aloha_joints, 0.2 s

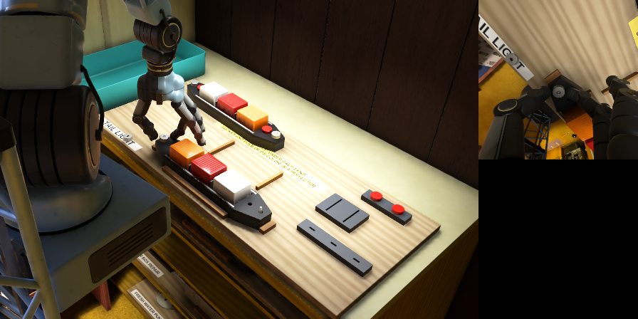R joints -46 42 -17 121 32 21 49, 524 285 78, 0 0 -100, 68 -73 0, 29, tips 0 -27 176, 30 96 176, 0 26 178, -30 97 176. Torso joints 637. Base. Camera -222 -559 827, 63 50 -60, 64 -76 4
[-0.795, 0.732, -0.292, 2.112, 0.567, 0.369, 0.859, 0.19, 0.000, -0.027, 0.176, 0.030, 0.096, 0.176, 0.000, 0.026, 0.178, -0.030, 0.097, 0.176, 0.637, 0.000, 0.000, 0.000]

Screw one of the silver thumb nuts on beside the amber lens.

[-0.727, 0.721, -0.211, 2.111, 0.426, 0.347, 0.616, 0.20, 0.000, -0.027, 0.176, 0.030, 0.116, 0.163, 0.000, 0.026, 0.178, -0.030, 0.114, 0.165, 0.637, 0.000, 0.000, 0.000]
